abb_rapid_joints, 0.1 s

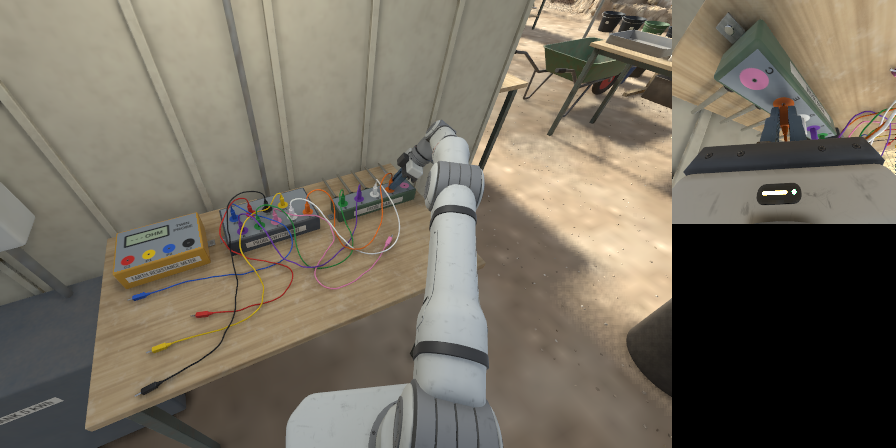R joints 19 72 38 31 76 -106, 799 -130 76, 11 49 -86, -98 21 -1, 12. Torso joints 500. Base. Camera 3 142 732, 69 -7 -72, -9 -100 0
MoveAbsJ [18.6,71.9,37.6,31.0,76.0,-105.9], vmax, fine, tool0;
g_MoveTo 11.9;
Set_torso [499.6];
Set_base [0.0,0.0,0.0];

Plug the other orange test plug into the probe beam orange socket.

MoveAbsJ [18.5,72.8,37.1,30.9,75.7,-106.0], vmax, fine, tool0;
g_MoveTo 0.0;
